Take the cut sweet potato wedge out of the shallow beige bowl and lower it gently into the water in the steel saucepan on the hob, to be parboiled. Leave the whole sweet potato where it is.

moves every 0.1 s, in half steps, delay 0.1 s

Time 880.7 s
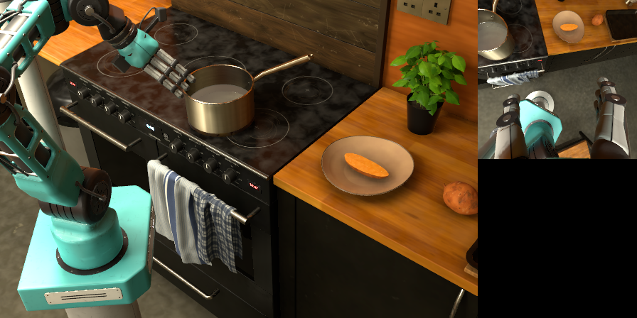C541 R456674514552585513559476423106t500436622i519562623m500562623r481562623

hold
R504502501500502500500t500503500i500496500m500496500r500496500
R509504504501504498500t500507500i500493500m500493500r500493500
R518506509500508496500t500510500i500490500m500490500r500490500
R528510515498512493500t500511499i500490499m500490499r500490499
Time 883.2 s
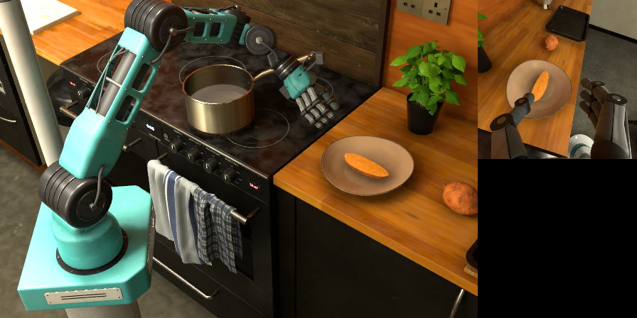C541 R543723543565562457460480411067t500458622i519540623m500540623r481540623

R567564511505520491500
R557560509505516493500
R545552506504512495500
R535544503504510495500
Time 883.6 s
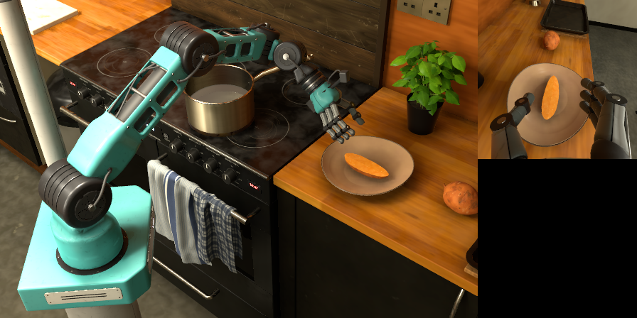C541 R556736545562561450446486417067t500458622i519540623m500540623r481540623

R525534501504508495500
R517524500501506496500
R510512502
hold
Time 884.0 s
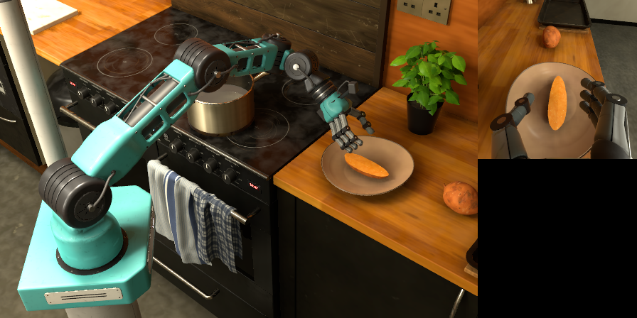C541 R561743545560560448441489420067t500458622i519540623m500540623r481540623

R500500500
hold
Ri500499500m500499500r500499500
R500502500t500504500i500497500m500497500r500497500
R498506499t500505500
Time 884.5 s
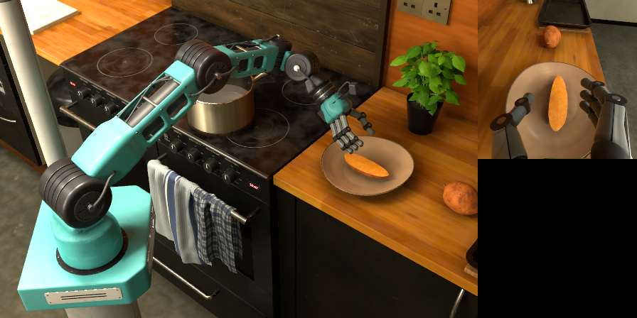C541 R562743545560560447441489420067t500458622i519540623m500540623r481540623

R498514499498500499500t500501500i500498500m500498500r500498500
R499524497497500497500t500501500i500499500m500499500r500499500
R497536497t500507500i500496500m500496500r500496500
R498542499499502497500t500499500i500499500m500499500r500499500
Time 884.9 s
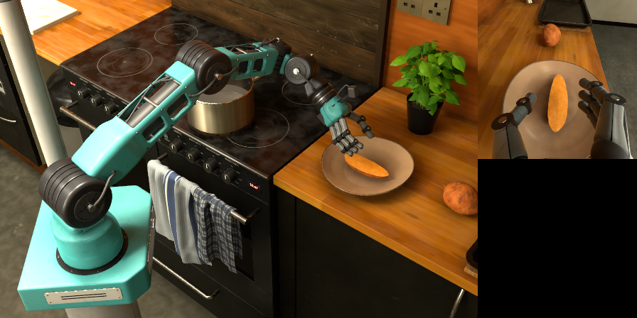C541 R561746545561559447441489420062t500461622i519537623m500537623r481537623

R500544500t500502500i500498500m500498500r500498500
R500540500498500499500t500498500i500501500m500501500r500501500
R500532500
R500524500
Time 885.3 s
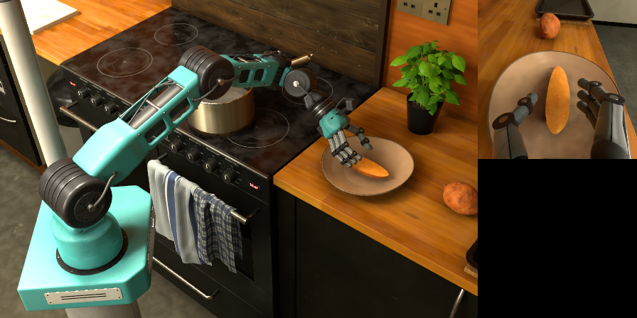C541 R561755544561557446440489421058t500463622i519536623m500536623r481536623

R500514500
hold
hold
R500500500
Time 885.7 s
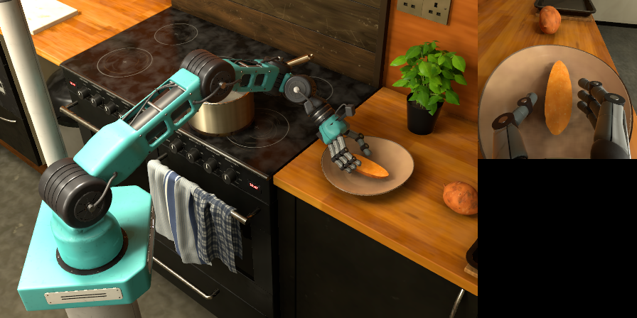C541 R561759544561557446440488420059t500462622i519536623m500536623r481536623

R500504500
R500508500
R500510500
R500510500
R500510500
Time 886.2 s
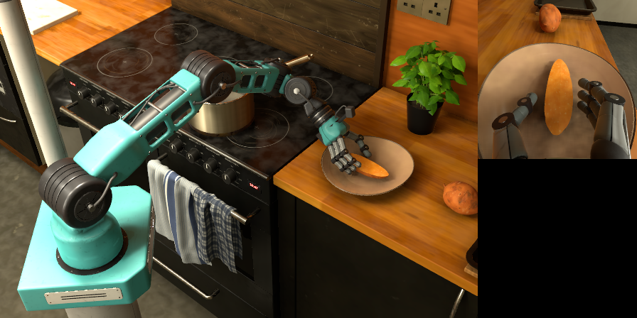C541 R561760544561557446441488420059t500462622i519536623m500536623r481536623

R500510500
R500512500
R500500500
hold
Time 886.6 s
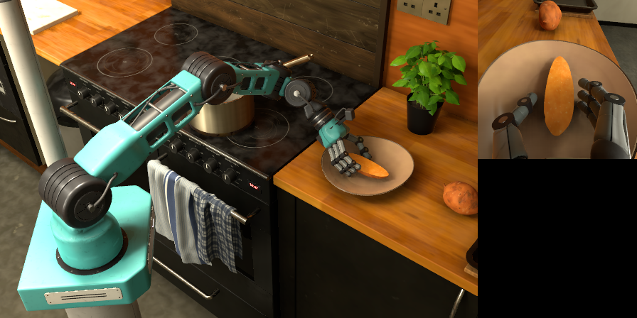C541 R561762544561557446440489420059t500462622i519536623m500536623r481536623

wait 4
Rt500501500i500499500m500499500r500499500
Rt500504500i500495500m500495500r500495500
Rt500508500i500492500m500492500r500492500
Rt500511500i500489500m500489500r500489500
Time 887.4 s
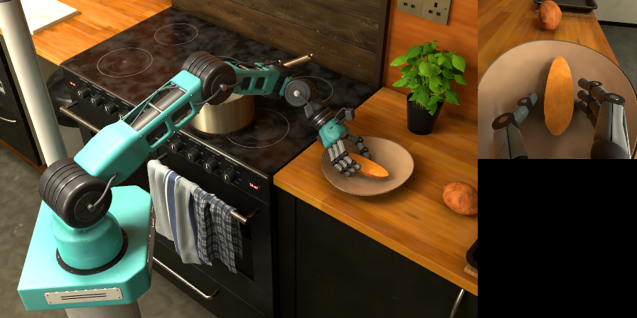C541 R561762544561557446441488420059t500462622i519536623m500536623r481537623

Rt500512500i500488500m500488500r500488500
Rt500512500i500488500m500488500r500488500
Rt500512500i500488500m500503500r500488500
Rt500499500i500488500r500488500
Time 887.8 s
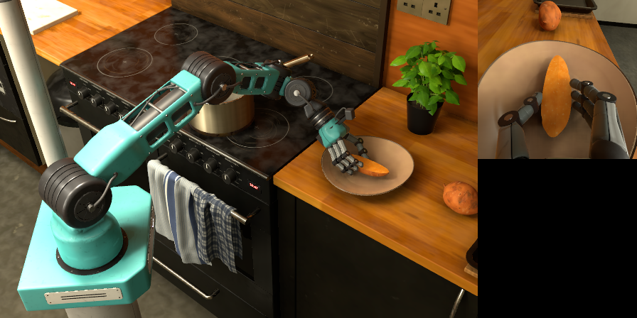C541 R561762544561557446440488421038t500473622i519523623m500525624r481528623

Ri500495500r500487500
Rt500496499i500495500r500487499
Rt500510498i500499499m500496499r500497498
Rt500517496i500497498m500493499r500496497
